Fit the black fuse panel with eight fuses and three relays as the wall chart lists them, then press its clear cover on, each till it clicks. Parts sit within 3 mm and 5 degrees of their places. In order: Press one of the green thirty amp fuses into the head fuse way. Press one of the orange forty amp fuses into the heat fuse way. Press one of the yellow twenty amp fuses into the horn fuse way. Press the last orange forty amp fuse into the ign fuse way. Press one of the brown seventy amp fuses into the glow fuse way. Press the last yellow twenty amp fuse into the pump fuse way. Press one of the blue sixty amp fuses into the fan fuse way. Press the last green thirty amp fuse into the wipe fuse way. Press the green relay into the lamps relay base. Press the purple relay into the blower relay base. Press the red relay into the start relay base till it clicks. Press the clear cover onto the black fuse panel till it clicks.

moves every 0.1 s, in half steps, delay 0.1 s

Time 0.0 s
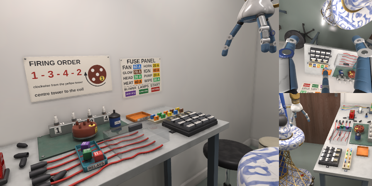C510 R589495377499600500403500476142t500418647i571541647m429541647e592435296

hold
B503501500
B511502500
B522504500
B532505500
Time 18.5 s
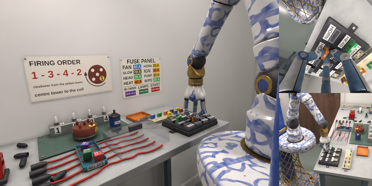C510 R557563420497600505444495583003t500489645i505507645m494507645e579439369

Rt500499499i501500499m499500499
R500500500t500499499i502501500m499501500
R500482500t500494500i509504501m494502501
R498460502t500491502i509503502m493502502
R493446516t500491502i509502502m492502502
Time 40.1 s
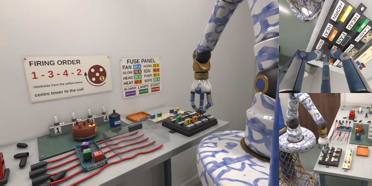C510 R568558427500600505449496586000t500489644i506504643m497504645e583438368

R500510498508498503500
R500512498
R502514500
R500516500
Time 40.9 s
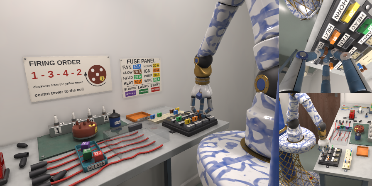C510 R568563427499600508448492585000t500489644i506504643m497504645e583439371

R500526498
R500526500
hold
Rt500532475
hold
R498524500t500526482i469481470m532479467
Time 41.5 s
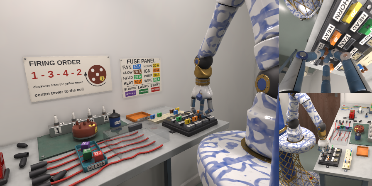C510 R568564427499600509448492585000t500490643i506505643m497505644e583439372

R498514500t500509495i488492492m513492491
R500506500t500499500i500500501m500500501
R500504500t500499500i501500500m499500500
Rt500499500i501501500m499501500
Rt500499499m498501500
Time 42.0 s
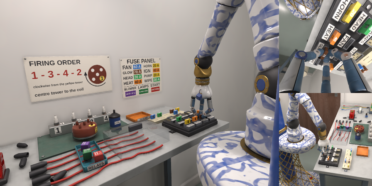C510 R568563427499600508448492585004t500487644i508506645m496506645e583439371

R500502498t500498499i502502499m496502500
R500482498t500498499
R500462502m496502500
R497448518i501500500
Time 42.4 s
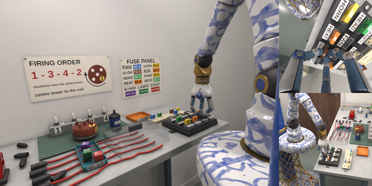C510 R568560427499600508448492585010t500484643i510508643m492508645e583438368

R489448537498498500500t500499501i503501501m497501500
R481464569496498500500t500498502i505501502m493502501
R473482596496498498500t500498503i505502503m493502502
R470496610496498498500t500498502i505501502
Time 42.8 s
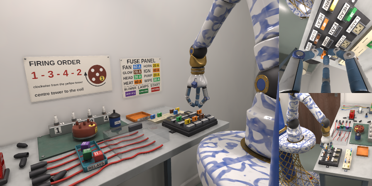C510 R564552441500600506447495584018t500482645i514509645m487509645e582440374

R470500610496498500500i503501501m497500501
R470502610t500499501
R469502612498498500500m498500500
R468506610498498500500m499500500
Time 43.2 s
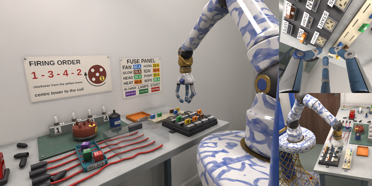C510 R558551461500600503446497584022t500481646i516510646m484510646e581448388

R470514604498498500500t500499500
R478534579
R486552549500500500500
R494554524500500500500
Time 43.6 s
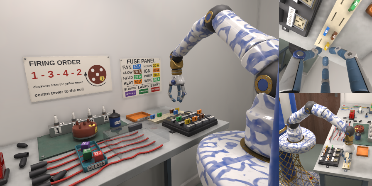C510 R553558481500600500445500584023t500480647i517510646m483510646e576467408

R497550508
R498538500
R500528498
R500518500
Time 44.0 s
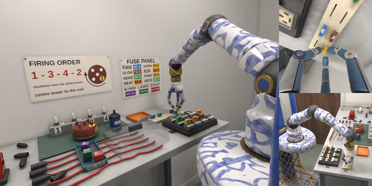C510 R553567481500600500445500584023t500480647i517510646m483510646e575471410

R500512500
hold
hold
hold
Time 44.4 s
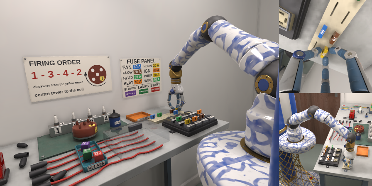C510 R553568482500600500445500584023t500480647i517510646m483510646e575472411

Rt500505500i497498500m504498500
hold
Rt500505500m504498500
Rt500505500i496498500m504498500
Rt500505500m504497500
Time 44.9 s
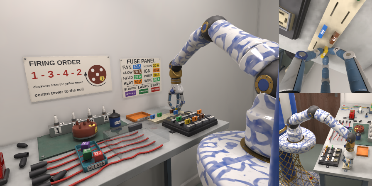C510 R553568482500600500445500584015t500485647i514508646m487508647e575472411

Rt500500499i496498500m504497500
Rt500499499i496497500m505497500
Ri496497500m501499499
Ri496497500
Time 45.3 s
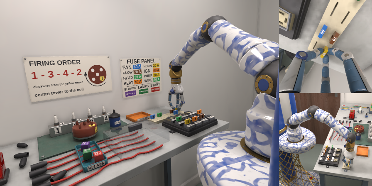C510 R553568482500600500445500584011t500484647i510507647m490506647e575472411

Ri495496500
Ri495496499
Rt500507497i491494494m508494495
Rt500523487i474484477m527484480
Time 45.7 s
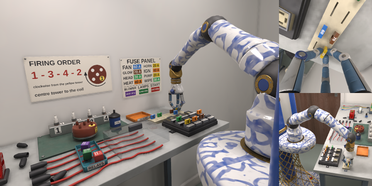C510 R553568482500600500445500584008t500484647i506505647m490506646e575472411

Rt500535474i463477457m538477460
R500486500t500537470i461476450m539477454
R502462500t500536471i461477451m537478455
R503438492t500535473i462477452m537478457
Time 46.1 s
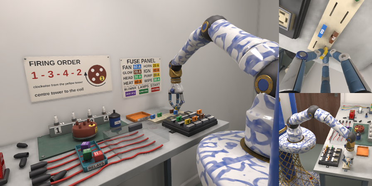C510 R553565482500600500445500584000t500488644i504504645m495503643e575470410

R503422482t500530478i465478460m534480464
R509430457502502500500t500525484i469481469m529483473
R516452421t500528480i467479464m532481468e523424432
R520476395502502500500t500531477i464478458m535480462e524422420
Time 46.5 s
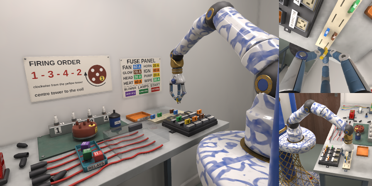C510 R554551472500600502446498584000t500488644i504504645m495504644e578458399

R523492387502504500500t500534473i462476452m537478456
R523498385
R523502385500502500500
R522510399500502500500
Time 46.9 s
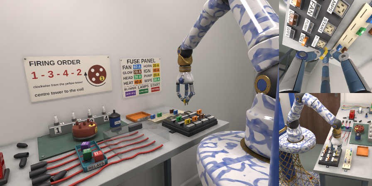C510 R559550449500600504447496585000t500488644i504504645m495503643e581444381

R516522423500502500500
R510528451500502500500
R504530478
R500524494
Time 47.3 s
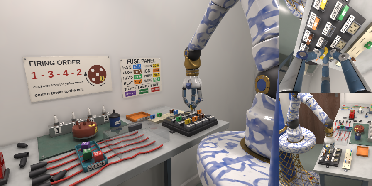C510 R561555437500600505448495585000t500488644i504504645m495503643e581441375

R500516500
R500508500
hold
hold
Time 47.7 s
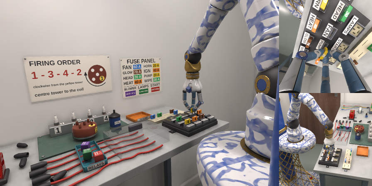C510 R561558437500600505448496585000t500488644i504504645m495503643e581441376

hold
R500500500502488504500
R500500500503478510500
R500504500503482508500
R500510500
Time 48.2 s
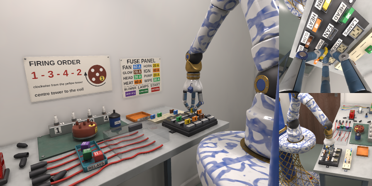C510 R561558437495600506440492580000t500488644i504504645m495503643e583441376

R498514500
R500514500
R500516500
R500518500
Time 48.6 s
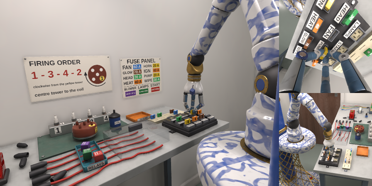C510 R561561437495600507439492579000t500488644i504504645m495503643e583442378

R502520500
R502520500
R502526500t500533474m537478457
R502530500
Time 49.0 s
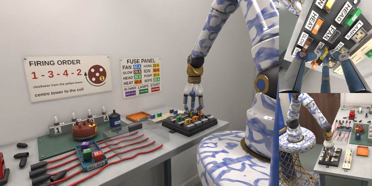C510 R561563437495600507439491579000t500489644i504504644m495504643e583443379

R500526500
R500526502
hold
hold
R500516502t500518489i476485480m522486482
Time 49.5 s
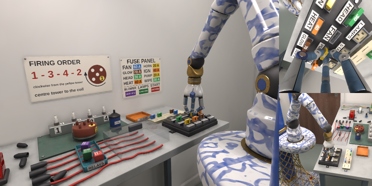C510 R561564437495600507439491579000t500489643i504504644m495504643e583443380

R500506502t500499500i499500500m501500500
R500504500i500501500m500501500
Rt500499500i501501500m500501500
Rt500500499i502501500m500500499
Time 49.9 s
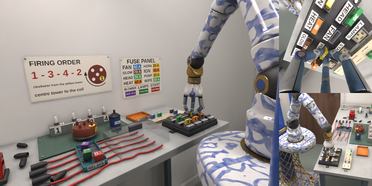C510 R561564437495600507439492579005t500486644i505506644m492506644e583443379

R500500500t500499499i502501500m500500499
R502482500t500498499i504501500m499501499
R500462504t500498499
R493446517498502500500i502500500
R483446537496504498500t500499501i503501501m497501501
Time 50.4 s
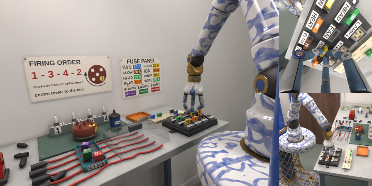C510 R561560437495600507439492579009t500484643i508507645m491506644e583442377

R471466566496504496500t500498502i507503501m494503502
R459486591496504496500t500498503i507503502m493503503
R454498605494506496500i506502501
R454508603496506496500i504501501m496501501
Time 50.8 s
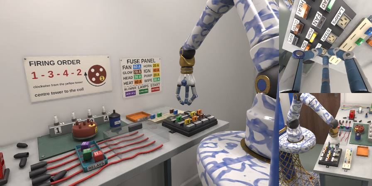C510 R554552453497600503442496581019t500481645i514509646m486509646e579448388

R462528581498504496500t500499501
R474546556498502498500
R486554529500502500500
R497554510
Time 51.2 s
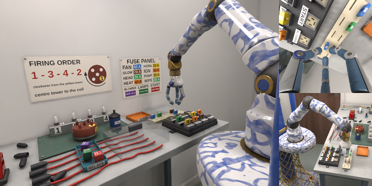C510 R547558468500600499444500583023t500480646i517510646m483509646e574460401

R500544500
R500534500500500500500
R500522500
R500512498
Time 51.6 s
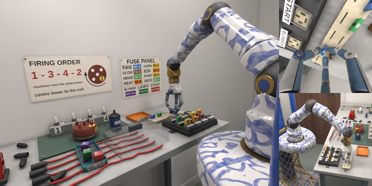C510 R547567469500600499445500583023t500480647i517510646m483509646e574463404

hold
hold
hold
Rt500505500i496498500m503498500
hold
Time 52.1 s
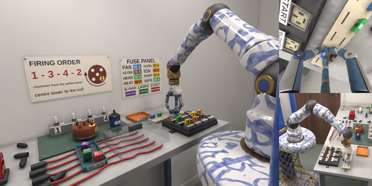C510 R547568469500600500445500583023t500480647i517510646m483509646e574463404

Rt500505500i496498500m503498500
Rt500505500i496497500m504498500
Rt500501500i496497500
Ri496497500m500501500
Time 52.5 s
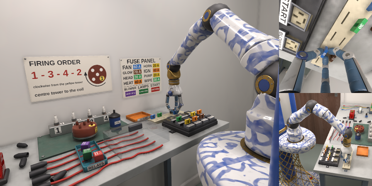C510 R547568469500600500445500583014t500485647i512508647m487508647e574463404

Rt500499499i495496499
Rt500510495i490494494m509494495
Rt500526485i473484478m528483479
Rt500537472i463478459m540476460
